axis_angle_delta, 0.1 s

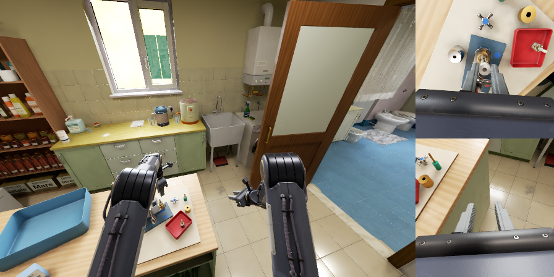R 561 -226 140, 64 43 -64, 56 -83 0, 34. L 608 177 174, 0 0 -100, -79 -61 0, 20. Base. Camera 63 -12 823, 86 -12 -51, -13 -99 0

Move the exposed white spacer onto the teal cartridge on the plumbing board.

right position: 0.0 0.0 0.0
left position: 1.9 -4.6 -1.6; rotation: 0.00 0.93 -0.37 0.2; gripper: 1.8
base: 0.0 0.0 0.0
